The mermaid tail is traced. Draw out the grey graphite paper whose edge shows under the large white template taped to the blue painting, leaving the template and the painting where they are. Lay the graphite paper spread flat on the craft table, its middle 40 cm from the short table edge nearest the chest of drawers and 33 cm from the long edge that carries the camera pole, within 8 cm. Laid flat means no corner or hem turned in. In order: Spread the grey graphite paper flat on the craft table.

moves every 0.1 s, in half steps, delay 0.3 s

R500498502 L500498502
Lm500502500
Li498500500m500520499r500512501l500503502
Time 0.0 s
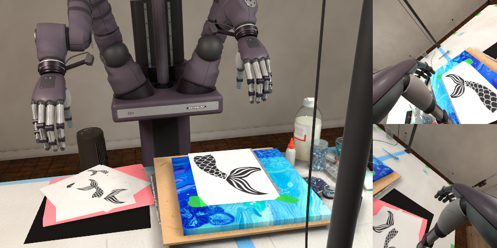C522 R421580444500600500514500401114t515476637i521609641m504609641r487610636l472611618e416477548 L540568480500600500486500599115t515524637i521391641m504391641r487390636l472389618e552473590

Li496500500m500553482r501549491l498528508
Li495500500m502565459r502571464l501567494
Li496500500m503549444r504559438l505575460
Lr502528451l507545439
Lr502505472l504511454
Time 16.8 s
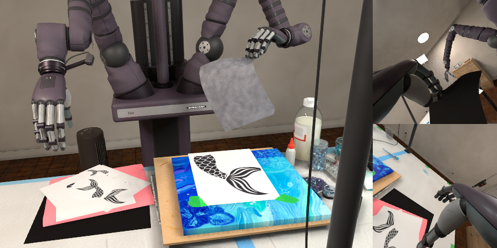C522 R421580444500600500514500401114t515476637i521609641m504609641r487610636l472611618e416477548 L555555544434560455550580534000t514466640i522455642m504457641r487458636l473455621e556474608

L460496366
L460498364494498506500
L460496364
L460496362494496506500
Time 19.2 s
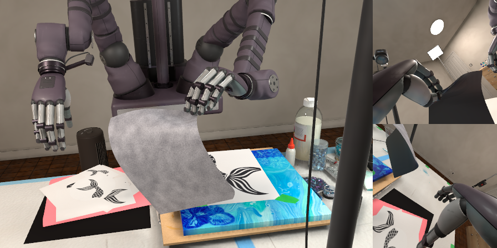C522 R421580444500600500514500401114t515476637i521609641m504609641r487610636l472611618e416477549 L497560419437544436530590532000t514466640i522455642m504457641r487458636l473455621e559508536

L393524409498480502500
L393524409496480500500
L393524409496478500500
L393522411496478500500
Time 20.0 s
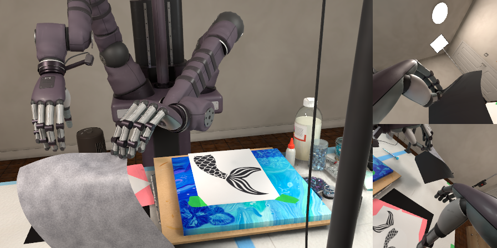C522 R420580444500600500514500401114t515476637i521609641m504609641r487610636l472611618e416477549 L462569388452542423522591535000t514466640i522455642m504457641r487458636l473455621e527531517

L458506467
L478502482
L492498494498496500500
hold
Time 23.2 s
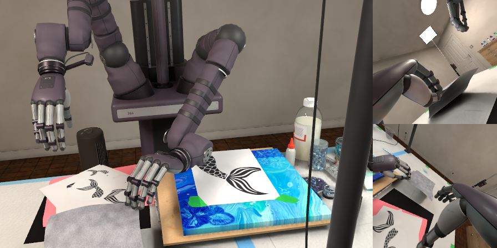C522 R421580444500600500514500401114t515476637i521609641m504609641r487610636l472611618e416477549 L466613412452556433533583546000t514466640i522455642m504457641r487458636l473455621e534537516

hold
L502504504
L502500502
hold
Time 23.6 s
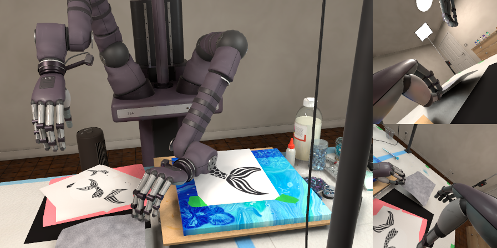C522 R421580444500600500514500401114t515476637i521609641m504609641r487610636l472611618e416477549 L467621415451559436536580548000t514466640i522455642m504457641r487458636l473455621e535541515

hold
hold
hold
L500498500
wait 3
L500498502
Lt501494498i499503498m500501499r500499500l500498500
L500496502t501502499i500494500m500492500r499491501l499490501
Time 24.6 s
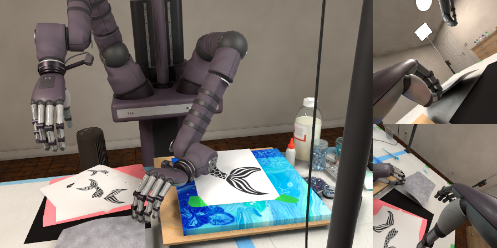C522 R421580444500600500514500401114t515476637i521609641m504609641r487610636l472611618e416477549 L467622415451560436536580548000t514466640i522455642m504457641r487458636l473455621e535541515

L502494504t501514500i499486500m500482500r499481501l499479501
L504494506t501520500i499482500m500478500r500480500l500476500
L508494510i499486499m501486499r501487499l501484499
L512494518i500489499m500490499r501490499
L518492526r501493500l500497499
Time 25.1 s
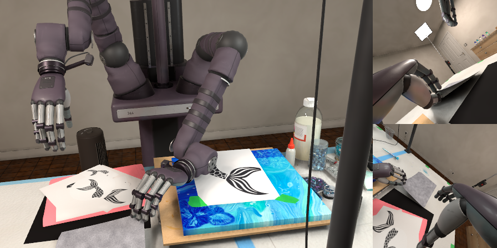C522 R421580444500600500514500401114t515476637i521609641m504609641r487610636l472611618e416477549 L467621415451559436536580548022t515478640i521442641m504440641r486441637l472436622e535541515

L524486534r500495500
L528476538m500499500
L531458542i500499500
L529438542t500508500i500491500m500491500r500491500l500491500
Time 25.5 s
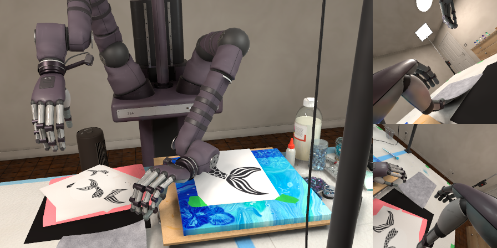C522 R421580444500600500514500401114t515476637i521609641m504609641r487610636l472611618e416477549 L470620418451559436536580548040t515486640i521431640m504431640r488430636l472428621e537538516

L528414540t500517500i500479500m500483501r500482500l500484500
L524398534t500529500i500470500m500475501r500472500l500470500
L520392528t501527499i500469500m500470500r501479501l500473499
L516400524t500519498r500481499
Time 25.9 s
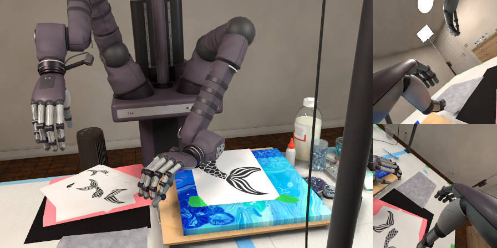C522 R421580444500600500514500401114t515476637i521609641m504609641r487610636l472611618e416477549 L475612425451559436535580548057t515494640i521421641m504422641r487421636l472419621e542528520

L510420518t500510497m500487499r500487499
L506444512l500497498
L502468506
L502486504
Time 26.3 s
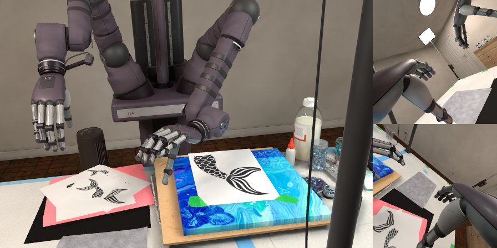C522 R421580444500600500514500401114t515476637i521609641m504609641r487610636l472611618e416477549 L478596429451559436536580548115t515522638i521391641m504392641r488394636l472392620e546514527

hold
hold
hold
hold
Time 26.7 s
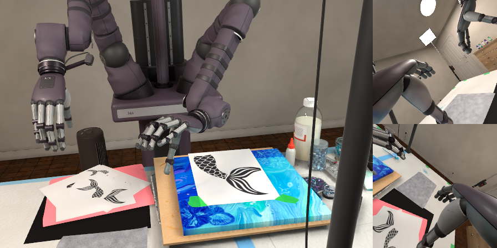C522 R421580444500600500514500401114t515476637i521609641m504609641r487610636l472611618e416477549 L478592429451560436536580548115t515524637i521391641m504391641r487390636l472393620e546511529

hold
hold
hold
hold
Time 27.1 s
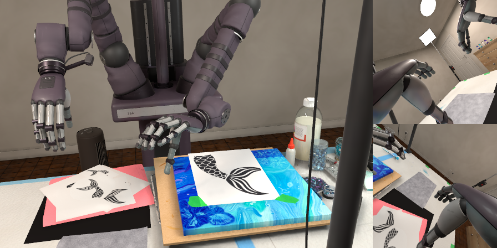C522 R421580444500600500514500401114t515476637i521609641m504609641r487610636l472611618e416477549 L478592429451560436536580548115t515524637i521391641m504391641r487390636l472393620e546511529

hold
hold
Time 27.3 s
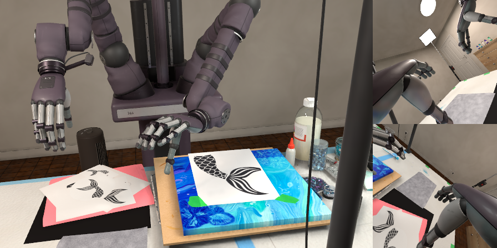C522 R421580444500600500514500401114t515476637i521609641m504609641r487610636l472611618e416477549 L478592429451560436536580548115t515524637i521391641m504391641r487390636l472393620e546511529

hold
hold
hold
hold
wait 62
done
